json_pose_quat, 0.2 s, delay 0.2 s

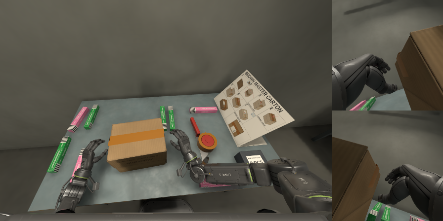R 431 -30 147, 68 61 -41, 52 -1 85, 40, tips 13 13 104, 18 65 105, 4 65 105, -10 66 102, -23 68 91. L 381 304 147, 83 -38 -41, -50 -15 -85, 40, tips 13 -13 104, 18 -65 105, 3 -66 105, -10 -67 102, -23 -68 92. Base. Head 0 50. Camera 129 0 720, 64 0 -77, 0 -100 0
{"right": {"position": [0.431, -0.030, 0.147], "rotation": [0.130, 0.476, 0.690, 0.529], "gripper": 0.040, "thumb": [0.013, 0.013, 0.104], "index": [0.018, 0.065, 0.105], "middle": [0.004, 0.065, 0.105], "ring": [-0.010, 0.066, 0.102], "little": [-0.023, 0.068, 0.091]}, "left": {"position": [0.381, 0.304, 0.147], "rotation": [0.206, -0.570, 0.617, -0.502], "gripper": 0.040, "thumb": [0.013, -0.013, 0.104], "index": [0.018, -0.065, 0.105], "middle": [0.003, -0.066, 0.105], "ring": [-0.010, -0.067, 0.102], "little": [-0.023, -0.068, 0.092]}, "base": [0.000, 0.000, 0.000], "head": [-0.001, 0.871]}

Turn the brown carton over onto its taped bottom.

{"right": {"position": [0.431, -0.029, 0.137], "thumb": [0.013, 0.013, 0.105], "index": [0.018, 0.066, 0.105]}, "left": {"position": [0.381, 0.303, 0.138], "ring": [-0.010, -0.066, 0.102], "little": [-0.023, -0.067, 0.092]}}
